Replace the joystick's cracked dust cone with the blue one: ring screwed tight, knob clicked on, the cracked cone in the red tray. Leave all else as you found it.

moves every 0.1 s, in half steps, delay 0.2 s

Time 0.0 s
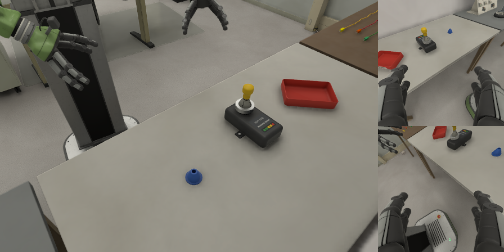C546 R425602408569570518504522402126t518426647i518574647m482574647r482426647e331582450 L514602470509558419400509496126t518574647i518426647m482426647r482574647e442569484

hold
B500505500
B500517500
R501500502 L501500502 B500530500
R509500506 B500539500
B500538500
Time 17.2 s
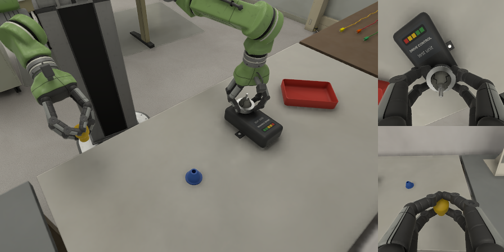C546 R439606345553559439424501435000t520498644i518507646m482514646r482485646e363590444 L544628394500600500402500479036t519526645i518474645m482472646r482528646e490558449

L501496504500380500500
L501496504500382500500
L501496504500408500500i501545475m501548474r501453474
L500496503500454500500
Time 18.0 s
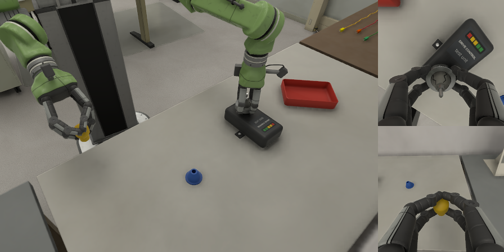C546 R440606346553559439424501435000t520498644i518507646m482514646r482485646e363590444 L544628394500600500486500401036t519526645i518473645m482471646r482528646e491554449

Lt500501500i500500501m500500501r500500501
Lt500501500i500499500m500499500r500501500
Lt500501499i500499499m500499499r500501499
Lt500501499i500498499m500499499r500501499
Lt500504500i500495500m500496500r500503500
Lt499506501i500493500m500495500r500504500
Li500494501m500494501r500505501
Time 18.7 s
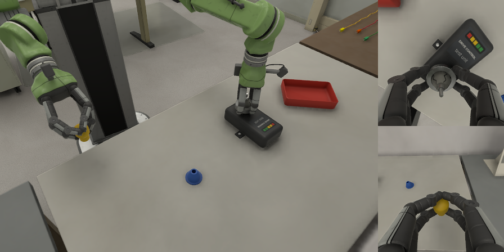C546 R440606346553559439424501435000t520498644i518507646m482514646r482485646e363590444 L544628394500600500486500401043t520529645i518470645m482469646r482532646e491554449

Lt499503501i500497501m500498500r500502500
L497500502500508500500
Re502498499 L498500501500550500500m500501500e498530501
L498498501499596498500
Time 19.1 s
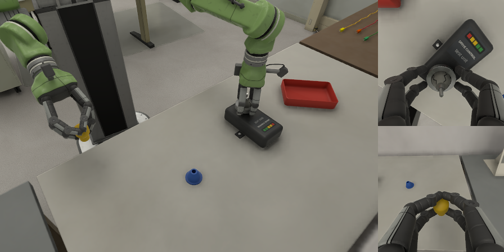C546 R440606346553559439424501435000t520498644i518507646m482514646r482485646e363590444 L544628394500600500485500401055t519535646i518464646m482464646r482536646e491554449

L497498502499616498500
L498496501500618500500
L498498501502618499500
L498498501500620500500
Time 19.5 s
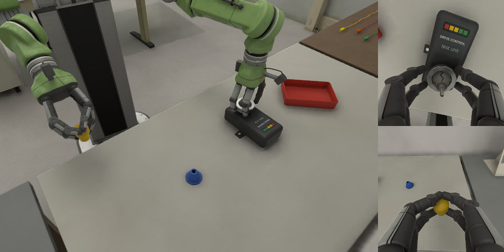C546 R440606346553559439424501435000t520498644i518507646m482514646r482485646e363589444 L544628394500600500425500434055t518535646i518464647m482464646r482536646e490560450

L498500501500620500500
L498498501500620500500
L498498501500620500500
L498498501500620500500
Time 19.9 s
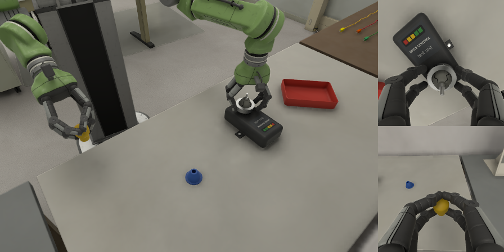C546 R440606346553559439424501435000t520498644i518507646m482514646r482485646e363589444 L544628394500600500400500506055t518535646i518464647m482464646r482536646e490562450

L500498503500618500500
L498498501500618500500
L498498501499620498500
L498498501499620498500
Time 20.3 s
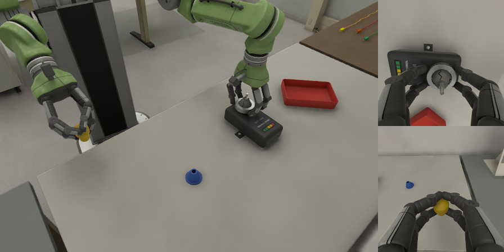C546 R440606346553559439424501435000t520498644i518507646m482514646r482485646e363589444 L544628394500600500443500582055t518535646i518464647m482464646r482536646e490565449

L497498502500618500500
L497498502502618499500
L498498501502620499500
L498498501500620500500
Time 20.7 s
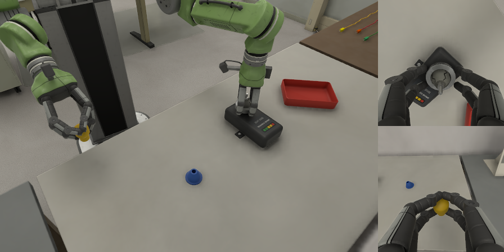C546 R440606346553559439424501435000t520498644i518507646m482514646r482485646e363589444 L544628394500600500529500596055t518535646i518464647m482464646r482536646e490568450

L498498501500620500500
L498498501500620500500
L498496501500618500500
L498498501500618500500
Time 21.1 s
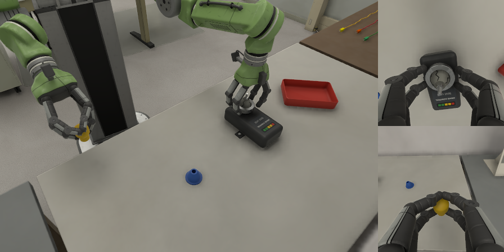C546 R440606346553559439424501435000t520498644i518507646m482514646r482485646e363589444 L544628394500600500593500537055t518535646i518464647m482464646r482536646e490570450

L498498501499618498500
L498498501499620498500
L498498501500620500500
L498498501502612499500
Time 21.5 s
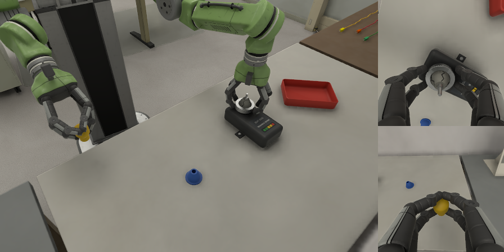C546 R440606346553559439424501435000t520498644i518507646m482514646r482485646e363589444 L544628394500600500587500451055t518535646i518464647m482464646r482536646e490572449

L498498501499568498500
L498498501500524500500
L498498501500504500500
L498498501
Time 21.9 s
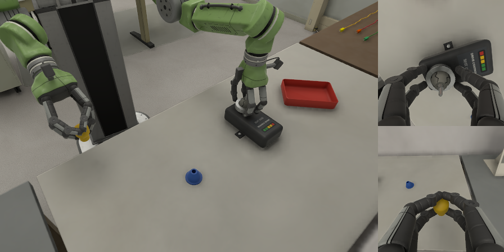C546 R440606346553559439424501435000t520498644i518507646m482514646r482485646e363589444 L544628394500600500530500405055t518535646i518464647m482464646r482536646e490574449

hold
Lt500498500i500503500m500503500r500498500
Lt500492500i500508500m500508500r500492500
Lt500497500i500505500m500505500r500495500
Lt500485497i500522495m500521495r500478495
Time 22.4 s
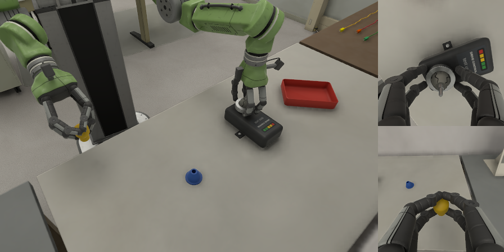C546 R440606346553559439424501435000t520498644i518507646m482514646r482485646e363589444 L544628394500600500528500404053t518534646i518465647m482466646r482535646e490574449

Lt500475491i500537485m500538485r500462485
Lt500466484i500547473m500550473r500451473
L498498501500492500500t500468485i500545475m500548474r500452474
L498496501500450500500t499470486
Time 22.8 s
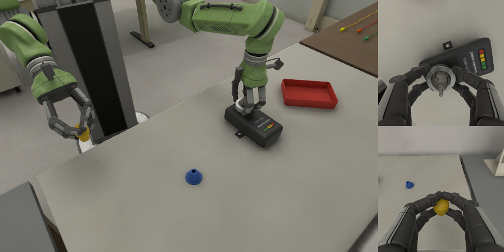C546 R440606346553559439424501435000t520498644i518507646m482514646r482485646e363589444 L544628394500600500528500404037t519526645i518474646m482471646r482529646e490574449

L498496501500404500500i500544476m500547475r500453475
L498496501500384500500
L498496501500382500500
L500496500500380500500
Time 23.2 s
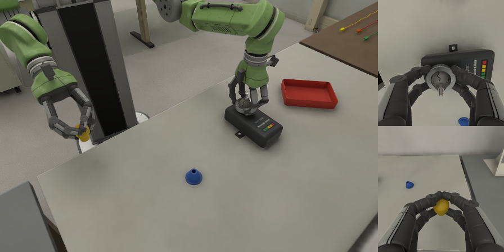C546 R440606346553559439424501435000t520498644i518507646m482514646r482485646e363589444 L544628394500600500561500421036t519526645i518474645m482471646r482529645e490573449

L500496500500380500500
L500496500499380498500
L502496499499380498500
L502496499500380500500
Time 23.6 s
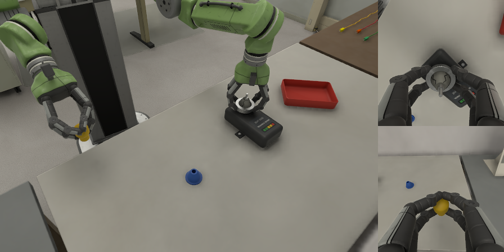C546 R439606346553559439424501435000t520498644i518507646m482514646r482485646e363589444 L544628395500600500600500498036t519525645i518474645m482471646r482528645e490570450

L503496498500380500500
L504496499500380500500e503488498
L504496499500380500500
L504496499500380500500
